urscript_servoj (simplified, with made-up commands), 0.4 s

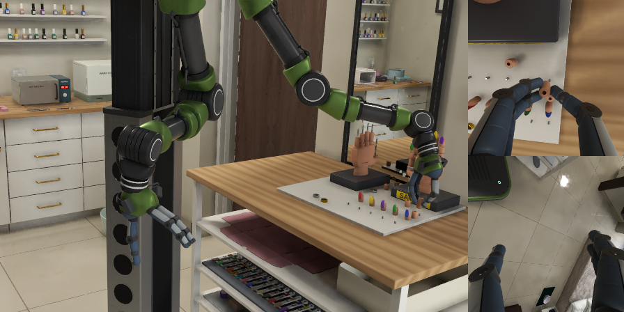R joints 86 -36 125 -10 -90 -86, 143 -372 102, 50 0 -87, 87 0 50, 126, tips 0 -75 146, 12 74 147, -12 74 147. L joints 20 29 52 31 -63 114, 631 380 61, -9 6 -99, 81 -58 -11, 9, tips 0 14 146, 12 -13 147, -12 -12 147. Torso joints 776. Base. Camera 708 -1375 637, -36 89 -27, 92 38 4
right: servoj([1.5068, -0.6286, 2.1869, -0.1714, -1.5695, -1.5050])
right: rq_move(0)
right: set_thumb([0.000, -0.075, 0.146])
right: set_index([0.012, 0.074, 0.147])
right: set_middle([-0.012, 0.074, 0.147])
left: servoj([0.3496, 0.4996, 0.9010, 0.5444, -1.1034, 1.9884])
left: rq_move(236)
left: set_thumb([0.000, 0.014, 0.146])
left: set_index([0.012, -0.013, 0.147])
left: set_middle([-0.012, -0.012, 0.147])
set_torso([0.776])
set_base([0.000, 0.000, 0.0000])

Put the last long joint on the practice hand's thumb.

right: servoj([1.5087, -0.6290, 2.1867, -0.1716, -1.5686, -1.5068])
left: servoj([0.4823, 0.3782, 1.3287, 0.5381, -1.4485, 2.0057])
left: rq_move(255)
left: set_thumb([0.000, 0.000, 0.140])
left: set_index([0.012, -0.004, 0.143])
left: set_middle([-0.012, -0.002, 0.143])
set_base([0.000, 0.000, -0.0001])
